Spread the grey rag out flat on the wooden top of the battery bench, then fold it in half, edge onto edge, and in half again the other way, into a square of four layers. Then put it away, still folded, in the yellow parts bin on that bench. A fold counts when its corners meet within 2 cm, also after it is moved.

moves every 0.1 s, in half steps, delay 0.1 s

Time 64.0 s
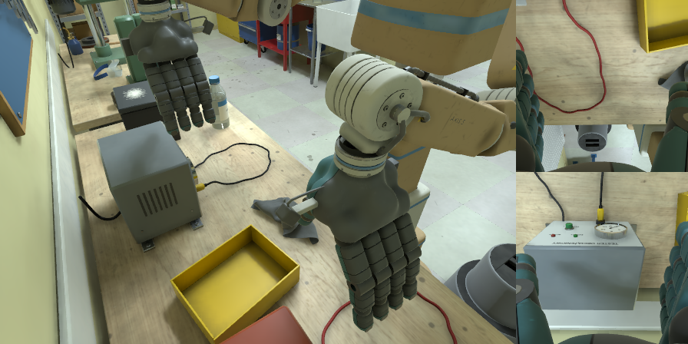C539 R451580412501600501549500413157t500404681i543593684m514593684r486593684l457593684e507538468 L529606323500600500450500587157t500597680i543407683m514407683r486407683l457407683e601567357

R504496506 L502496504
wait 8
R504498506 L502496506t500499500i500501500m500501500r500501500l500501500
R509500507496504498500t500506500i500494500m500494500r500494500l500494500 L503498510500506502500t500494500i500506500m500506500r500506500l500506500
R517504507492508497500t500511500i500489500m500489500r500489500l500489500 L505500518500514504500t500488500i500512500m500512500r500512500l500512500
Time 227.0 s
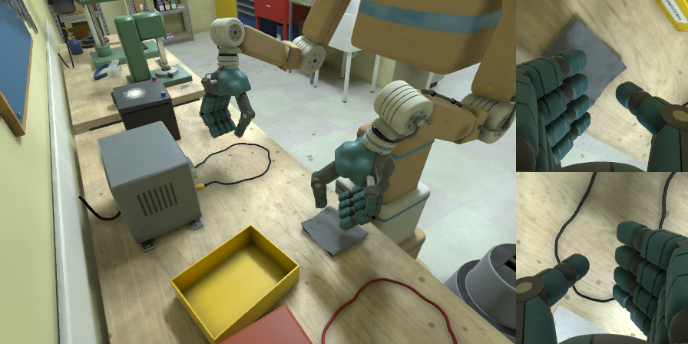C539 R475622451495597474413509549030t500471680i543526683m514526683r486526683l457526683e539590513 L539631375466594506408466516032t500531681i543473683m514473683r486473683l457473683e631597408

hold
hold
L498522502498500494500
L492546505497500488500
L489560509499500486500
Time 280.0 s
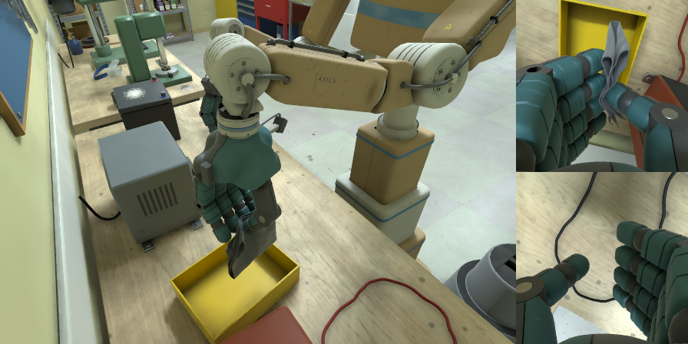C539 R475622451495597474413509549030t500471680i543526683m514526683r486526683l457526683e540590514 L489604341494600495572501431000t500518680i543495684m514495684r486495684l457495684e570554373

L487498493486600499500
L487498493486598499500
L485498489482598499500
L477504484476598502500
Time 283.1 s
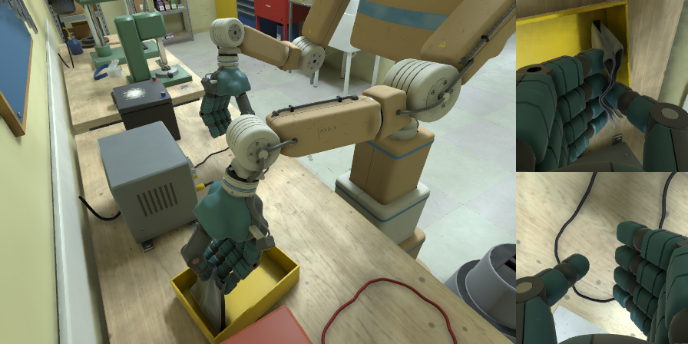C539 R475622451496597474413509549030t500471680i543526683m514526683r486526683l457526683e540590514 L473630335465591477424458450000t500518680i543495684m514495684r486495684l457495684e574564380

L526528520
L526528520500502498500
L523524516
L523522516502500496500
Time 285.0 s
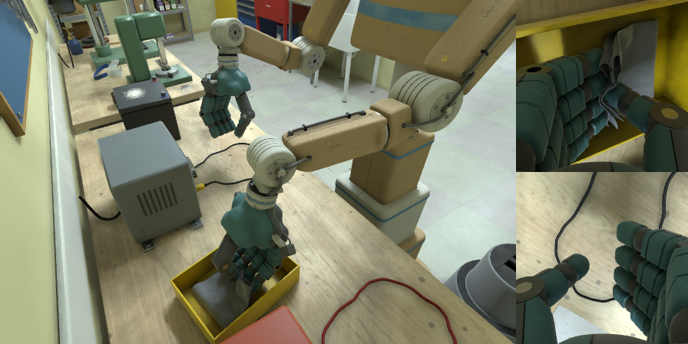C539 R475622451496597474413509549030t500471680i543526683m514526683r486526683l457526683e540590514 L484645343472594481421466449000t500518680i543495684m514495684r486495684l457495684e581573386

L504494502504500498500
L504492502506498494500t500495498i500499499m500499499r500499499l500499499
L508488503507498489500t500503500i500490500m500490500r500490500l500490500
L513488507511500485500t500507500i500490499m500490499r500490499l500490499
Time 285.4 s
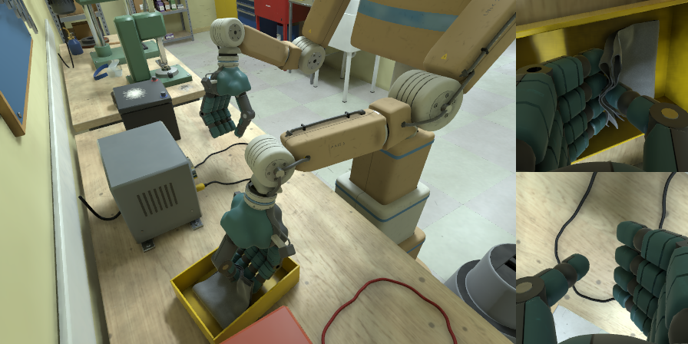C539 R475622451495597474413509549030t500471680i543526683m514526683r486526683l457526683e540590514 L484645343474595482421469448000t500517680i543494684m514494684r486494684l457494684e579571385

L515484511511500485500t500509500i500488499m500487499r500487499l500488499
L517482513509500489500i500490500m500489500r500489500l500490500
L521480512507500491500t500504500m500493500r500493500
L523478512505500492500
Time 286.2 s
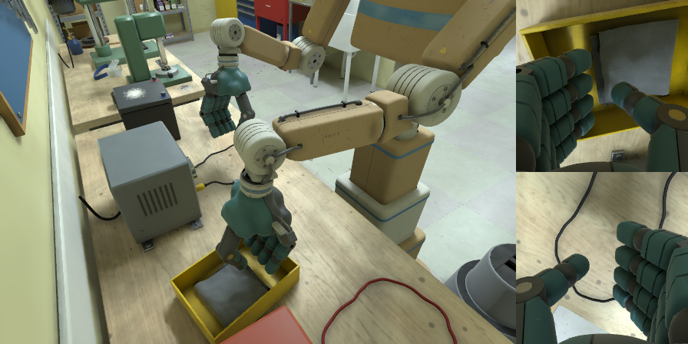C539 R475622451496597474413509549030t500471680i543526683m514526683r486526683l457526683e540590514 L490639347488599492418485445021t500525680i543478684m514478684r486478684l457478684e577568383

L532442522498498504500
L547444533495496508500
L567456539493494511500
L581470540495492510500
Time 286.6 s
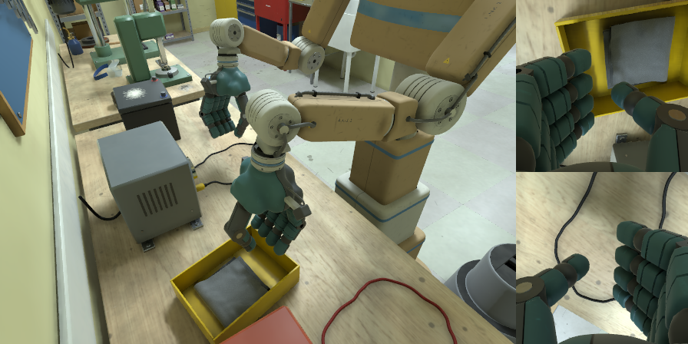C539 R475622451496597474413509549030t500471680i543526683m514526683r486526683l457526683e540590514 L497626352486599491419483444021t500525680i543478684m514478684r486478684l457478684e584575386

L597486535497492508500
L605494530497492508500
L612500527499490508500
L612500527499490508500
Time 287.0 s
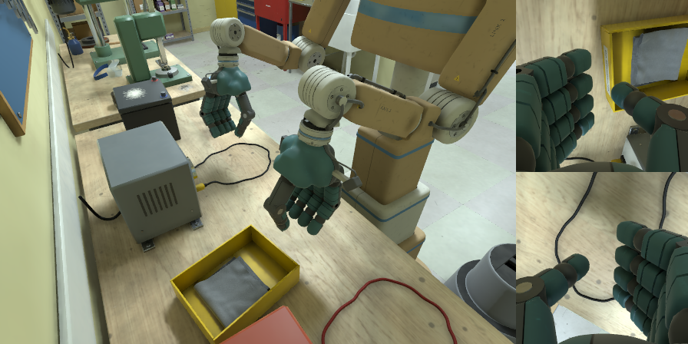C539 R475622451496597474413509549030t500471680i543526683m514526683r486526683l457526683e540590514 L516622359478597486424474440021t500525680i543478684m514478684r486478684l457478684e602589398

L598500525498492506500
L578498520498494504500
L545498511
L516500503
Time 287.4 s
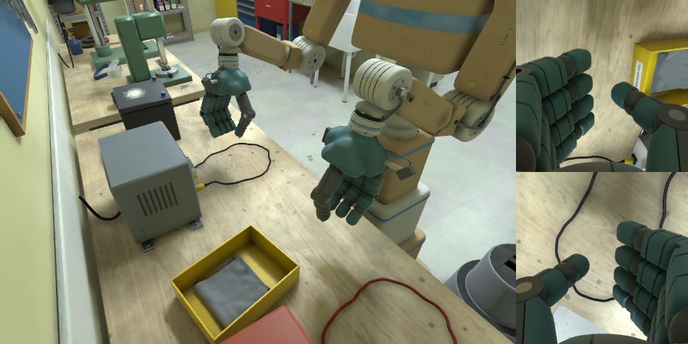C539 R475622451496597474413509549030t500471680i543526683m514526683r486526683l457526683e539590513 L536622364473595484429469436021t500525680i543478684m514478684r486478684l457478684e619596410

hold
hold
hold
hold
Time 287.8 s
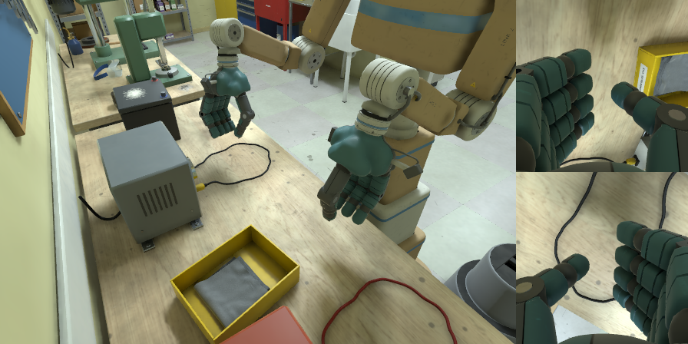C539 R475622451496597474413509549030t500471680i543526683m514526683r486526683l457526683e539589513 L538622364474595483429470436021t500525680i543478684m514478684r486478684l457478684e620596411

hold
hold
hold
hold
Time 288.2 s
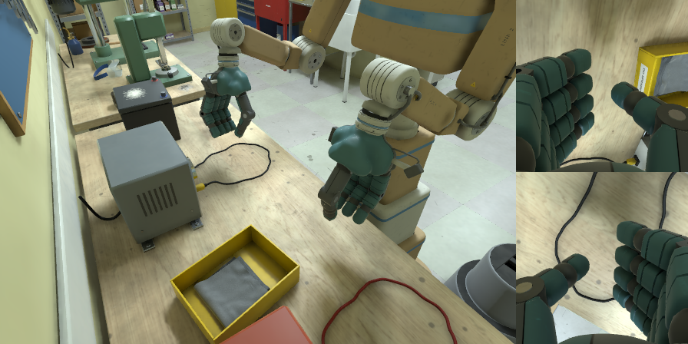C539 R475622451495597474413509549030t500471680i543526683m514526683r486526683l457526683e539590513 L538622364474595483429470436021t500525680i543478684m514478684r486478684l457478684e620596411

hold
hold
hold
hold
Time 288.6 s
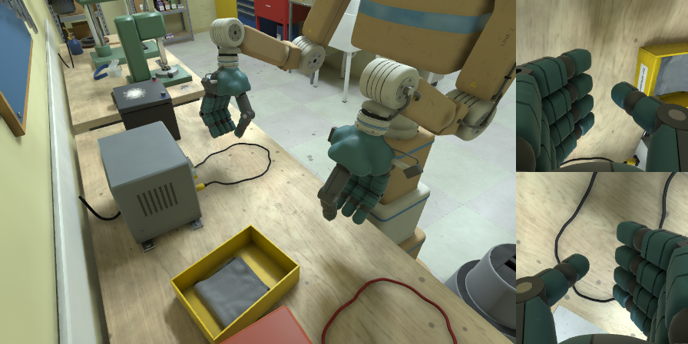C539 R475622451496597474413509549030t500471680i543526683m514526683r486526683l457526683e539590513 L538622364474595483429470436021t500525680i543478684m514478684r486478684l457478684e620596411

hold
hold
hold
hold
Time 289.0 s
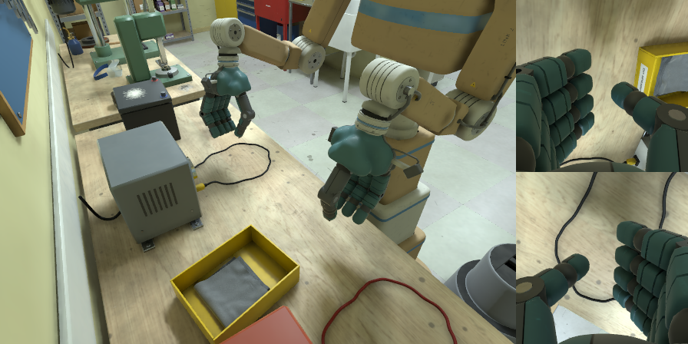C539 R475622451495597474413509549030t500471680i543526683m514526683r486526683l457526683e539590513 L538622364474595483429470436021t500525680i543478684m514478684r486478684l457478684e620596411

done
